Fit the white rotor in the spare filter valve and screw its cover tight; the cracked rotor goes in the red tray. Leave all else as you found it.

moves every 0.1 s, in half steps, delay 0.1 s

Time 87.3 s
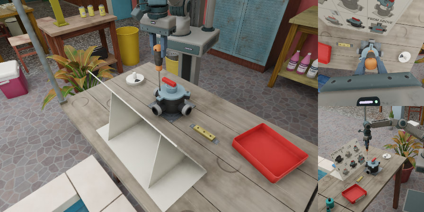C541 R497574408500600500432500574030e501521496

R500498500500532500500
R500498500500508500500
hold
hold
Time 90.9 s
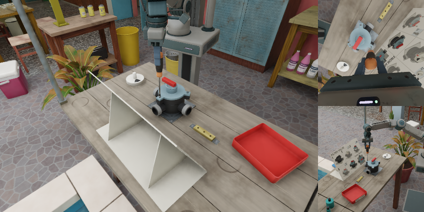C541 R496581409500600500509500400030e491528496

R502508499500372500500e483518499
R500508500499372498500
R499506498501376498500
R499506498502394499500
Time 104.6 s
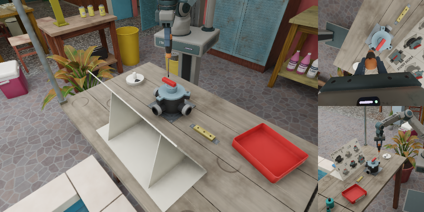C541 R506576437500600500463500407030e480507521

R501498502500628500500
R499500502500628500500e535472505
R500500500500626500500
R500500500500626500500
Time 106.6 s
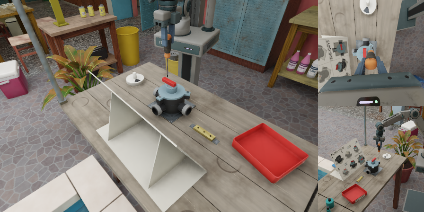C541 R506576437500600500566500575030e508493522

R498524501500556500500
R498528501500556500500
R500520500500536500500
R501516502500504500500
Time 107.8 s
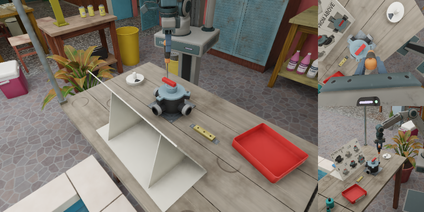C541 R506582437500600500488500599030e501496521

R496508501500370500500
R496508499500370500500
R498508499500370500500e458522499
R498508499500372500500e454526498
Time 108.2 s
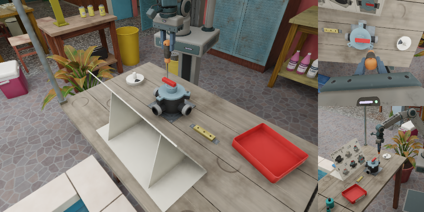C541 R506582438500600500409499542030e493499521

R498508499499372498500
R498508499499370498500
R497508497499370498500
R499508496500370500500e457534495
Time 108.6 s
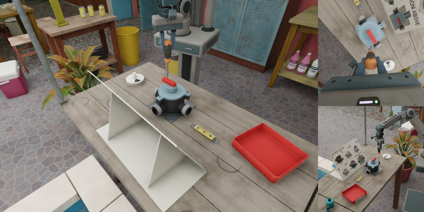C541 R505582438500600500411500455030e485504521

R499508496499372498500e455538494
R499506498499372498500e457538495
R499506498499372498500
R499506498499370498500
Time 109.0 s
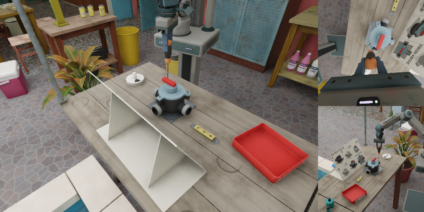C541 R505582438499600500468500405030e479509520

R499506498499370498500e462542492
R499506498499372498500
R499504498499386498500
R499490498499444498500
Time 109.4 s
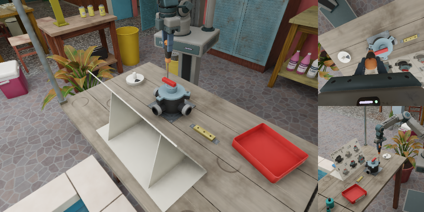C541 R505582437500600500560500420030e472518518

R499474498500510500500
R500464500500572500500e519472509
R501468504500606500500e526464511
R499480502500622500500e530460512
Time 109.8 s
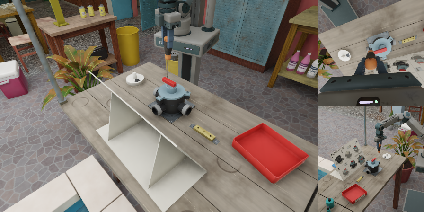C541 R505577437500600500528500404030e475514520

R498492501500626500500e532462510
R501498502500628500500e532464510
R501500502500628500500
R501498502500626500500
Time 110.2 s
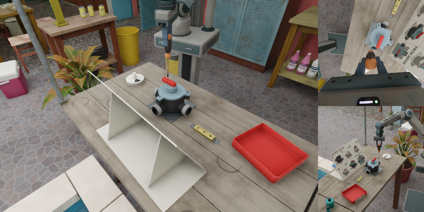C541 R505576437500600500443500418030e481506522

R501498502500626500500e537472506
R501498502500626500500
R501500502500628500500
R502498501501628502500e536476502
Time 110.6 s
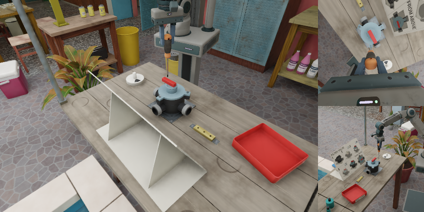C541 R505576438500600500400500493030e489500523

R502498501501626502500
R500500500500626500500
R500500500500628500500
R500498500500628500500e531486500
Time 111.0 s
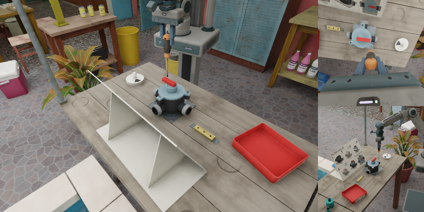C541 R506576438500600500424500565030e495497523

R501498498498626501500
R500498500498626501500
R500498500501626502500
R500498500501626502500e526494497
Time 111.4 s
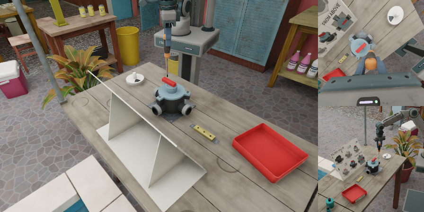C541 R506575438500600500515500599030e504494523

R499500498500616500500
R498500501500578500500
R500498500500534500500
hold
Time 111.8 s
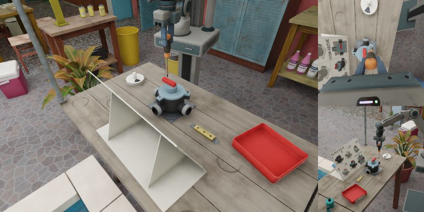C541 R506576437500600500566500575030e507493522

hold
hold
hold
R500512500500534500500
R499524498500564500500
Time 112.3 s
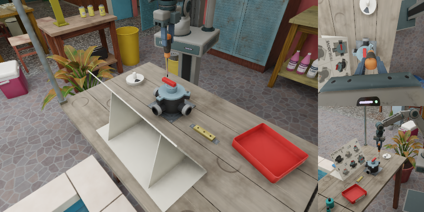C541 R506576437500600500572500570030e507493522

R501526498500562500500
R499520498500540500500
R501516502500506500500
R499516502500472500500
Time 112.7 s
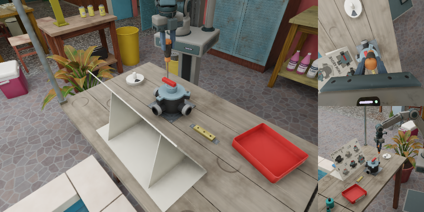C541 R506581437500600500590499545030e509494520

R501510502500428500500
R501508502500394500500e469508502
R500508500500376500500e463510502
R498508501499372498500e461512502
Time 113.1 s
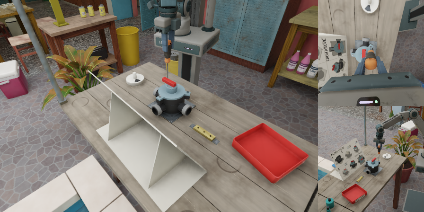C541 R506581437500600500544500590030e504495521

R498508501499372498500e463514502
R498508501500370500500e463514502
R498508501500370500500
R498508499499370498500
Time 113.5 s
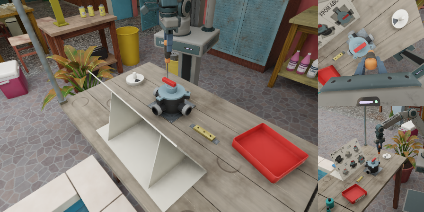C541 R506581438500600500457500590030e497497521

R498508499499370498500
R498508499500370500500e458522499
R498508499500372500500e454526498
R497508497499372498500
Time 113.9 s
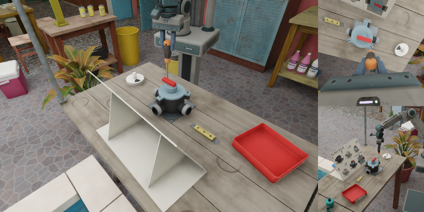C541 R506581438499600501406499534030e492500521

R497508497499370498500
R499508498499370498500
R499508498498370499500e456532498
R499506498499370498500e454538498
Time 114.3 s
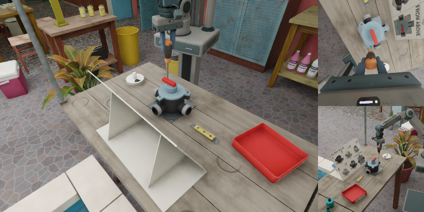C541 R506582438499600501421500438030e483506520

R497506497499372496500
R499506496499372498500
R499506498499370498500e463538494
R501506498499370498500
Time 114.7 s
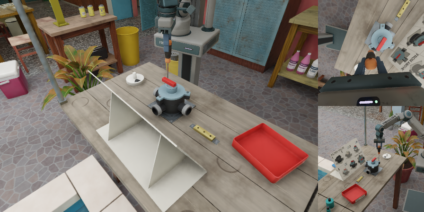C541 R505582437499600501487501401030e477511519

R499506498499370498500
R499502498499382498500e469540494
R499490498499440498500
R498474499499510498500
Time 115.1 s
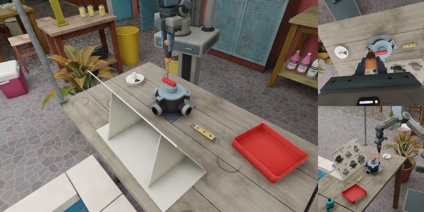C541 R505581437500600501565501424030e471520518

R500464500498570499500
R501466502498606501500
R499480502500622500500e530460510
R499492502500626500500e529466508
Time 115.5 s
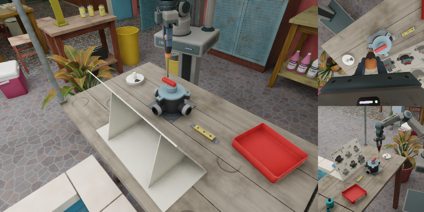C541 R505576437500600500518500402030e475514520

R499500502500628500500e531468508
R501500502500628500500
R502498501500626500500
R501498502500626500500e535470505
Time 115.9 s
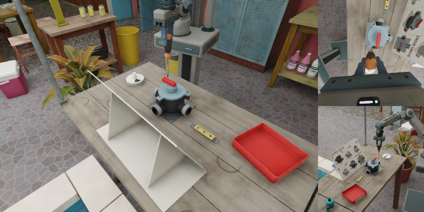C541 R505576437500600500434500425030e481507522

R501498502500628500500
R501500502500628500500
R502498499500626500500e536478502
R502498499500626500500
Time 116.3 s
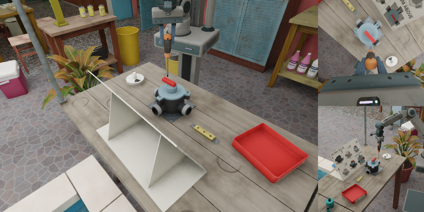C541 R506575438500600500400500505030e489501523

R500500500500628500500
R500498500500628500500
R502498501500626500500e531486500
R500498500500626500500
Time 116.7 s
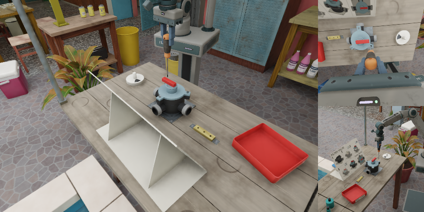C541 R506575437500600500441500581030e497497523

R498500501500626500500
R499498498501626502500
R500498500501626502500e528492496
R499500498501616502500
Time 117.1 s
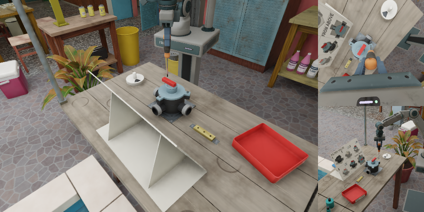C541 R506575437500600500536500593030e505494522

R498500501498576501500
R500498500498534501500
hold
hold
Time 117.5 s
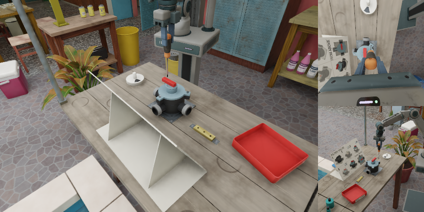C541 R506575437500600500566500575030e507493522

hold
R500512500500534500500
R502524501500564500500
R502528501502564499500
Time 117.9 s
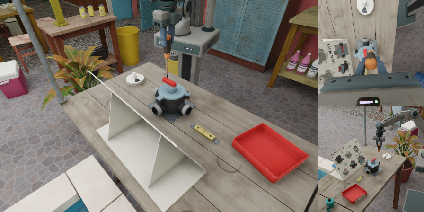C541 R506577437500600500577500564030e507493522

R502520499500542500500
R500518500500508500500
R500514500500476500500
R501510502500452500500e481506499
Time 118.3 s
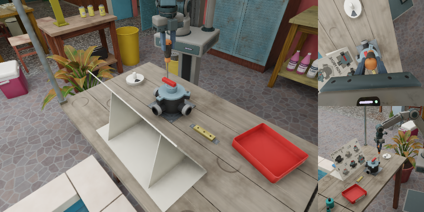C541 R506581437499600500586500550030e509494520

R500508500499436498500
R498508501501412498500
R500508500501388498500
R501508502500374500500
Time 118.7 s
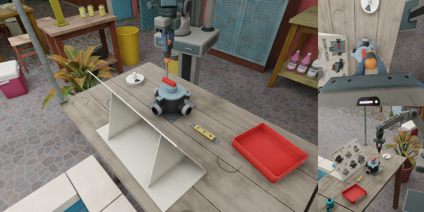C541 R506581437500600500554500584030e505495521

R501508502499370498500e461512502
R498508501499370498500e457516502
R498508499501370498500e456518500
R498508499499370498500e458518499
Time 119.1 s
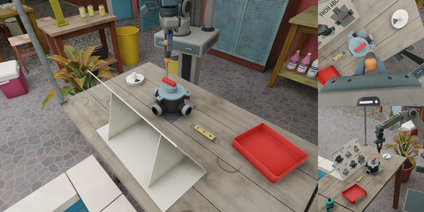C541 R506581438500600500458499591030e497497521

R499508498499372498500e458520499
R499508498499372498500e459522501
R499508498499370498500e458524499
R499508498499370498500e456526500
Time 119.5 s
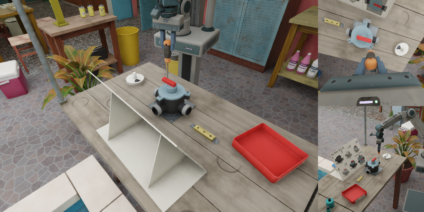C541 R506581438499600501403499524030e490501521

R499508498499370496500
R499508496499370496500
R499506496499370496500e458534497
R501506496499370498500
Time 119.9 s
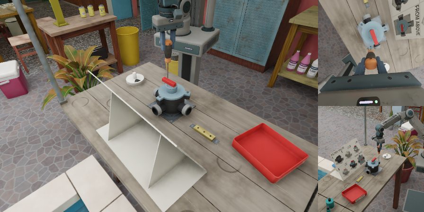C541 R506581438499600501415500448030e484505520

R501506498499372496500e457538495
R501506498499372496500
R499506498499370496500
R501506498499370496500e461544494
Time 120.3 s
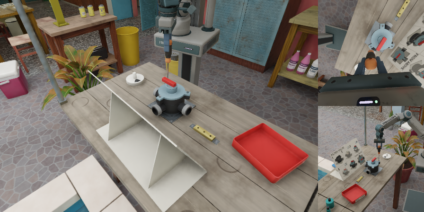C541 R506581437499600501487501401030e477512519

R501506498499374498500
R501506498499396498500
R499502498499426496500
R499490498499474496500
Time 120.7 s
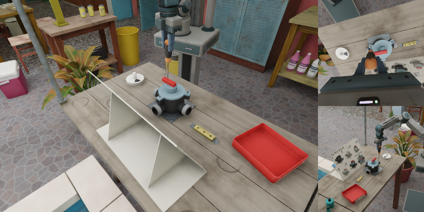C541 R506582437499600500561501421030e472518518

R499474498499522498500e504492505
R502464499498574499500e517472510
R501466502500608500500e527460513
R499480502500624500500e530456512
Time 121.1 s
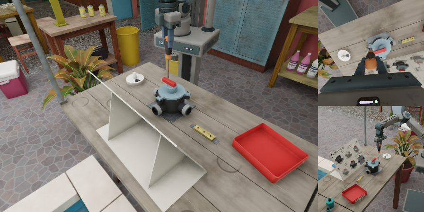C541 R506576437500600500528500404030e474515519

R499492502500626500500e532460510
R499500502500626500500e532464510
R501498502500626500500
R501498502500626500500
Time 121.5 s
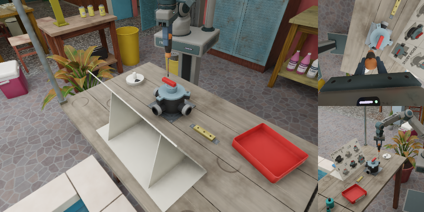C541 R505575437500600500443500418030e481507521

R501498502500628500500e535470507
R501500502500628500500
R501500502500626500500
R502498501500626500500e536476502
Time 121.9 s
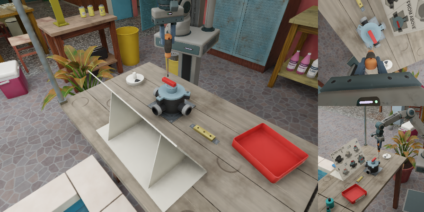C541 R506575437500600500400500493030e488501523

R502498501500628500500
R500498500500628500500
R500498500500626500500e535484499
R502498499500626500500
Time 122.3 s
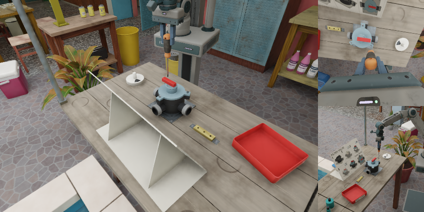C541 R506575437500600500432500574030e496497523

R500500500500626500500
R499498498501628502500e532488497
R500498500501628502500
R500500500500626500500
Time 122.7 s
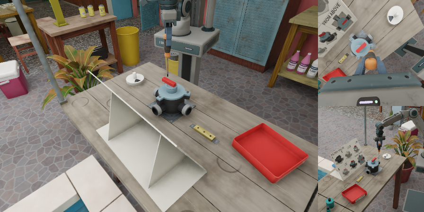C541 R506575437500600500515500599030e502494522

R500500500498616501500
R500498500500576500500
R500498500500532500500
R498498501500508500500
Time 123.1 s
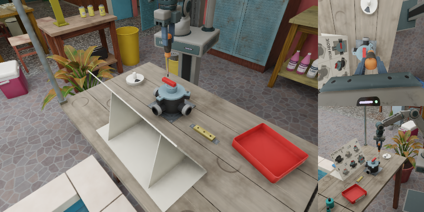C541 R506575437500600500566500575030e507493522

hold
hold
R500500500
R500502500500504500500
R498512501500530500500
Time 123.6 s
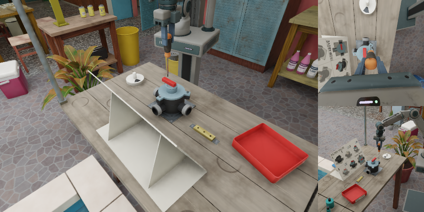C541 R506575437500600500566500575030e507493522

R496524501500556500500e502504493
R498526501500556500500
R498520501500538500500
R501516502500504500500
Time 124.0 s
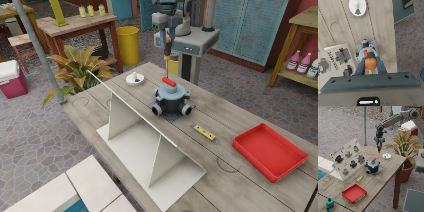C541 R506579437500600500585500552030e507494521

R501516502500472500500
R501510502500430500500
R498508501500398500500
R498508501502378499500e465512499
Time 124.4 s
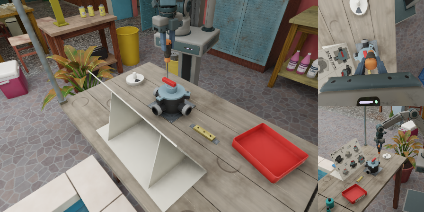C541 R506581437500600500569500572030e505494521

R498508501500372500500e460514499
R498508501500370500500e461514501
R498508501500370500500e463516500
R498508499500370500500e463516500
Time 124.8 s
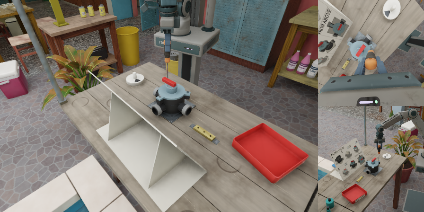C541 R506581438500600500499500600030e500496521

R496508499500372500500e461518501
R496508499500372500500e461520501
R498508499500370500500e460522499
R498508499500370500500e460524499
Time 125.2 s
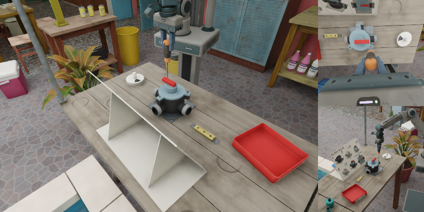C541 R506581438500600500422500562030e492500521

R497508497499370498500e458526499
R497508497499372498500e458530499
R497508497499372498500e458532497
R499506498498370499500e460532497
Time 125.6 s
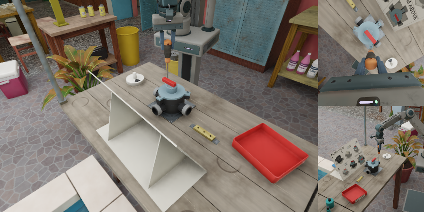C541 R505581438500600501406500467030e483506520

R499506498498370499500
R499506498499370498500
R499506496499370498500e460542492
R499506496499370498500
